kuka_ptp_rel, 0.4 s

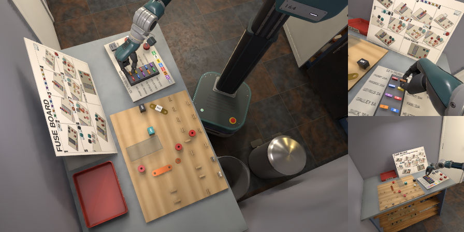R joints -38 34 34 105 42 -41 39, 341 -502 52, 31 24 -92, 68 -74 4, 1, tips 16 35 125, 17 58 126, 6 44 64, -11 43 56, -22 41 51. Torso joints 871. Base. Camera 796 -244 1045, -32 -2 -95, -31 95 8

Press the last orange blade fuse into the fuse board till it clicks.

PTP_REL {A1 3.97, A2 0.64, A3 -2.95, A4 4.62, A5 -15.39, A6 -13.00, A7 5.64}
GRIP(6.5)
SET_thumb({thumb_x 0.2, thumb_y 1.4, thumb_z 0.0})
SET_index({index_x -0.5, index_y -1.2, index_z 0.1})
SET_middle({middle_x 0.1, middle_y -0.8, middle_z 5.4})
SET_ring({ring_x 0.0, ring_y -0.7, ring_z 3.7})
SET_little({little_x -0.5, little_y -1.0, little_z 2.2})
